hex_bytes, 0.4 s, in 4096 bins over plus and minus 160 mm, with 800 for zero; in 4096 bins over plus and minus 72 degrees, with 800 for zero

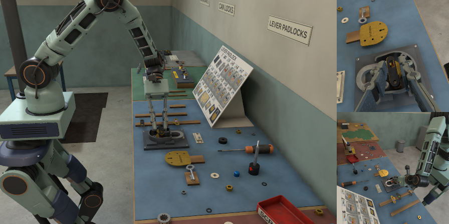R -26 523 991, 11 71 -70, -99 0 -15, 25. Base. Camera 590, 1 43 90, 100 -1 0

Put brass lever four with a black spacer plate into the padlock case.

79D8028638037F67EFD75800800800
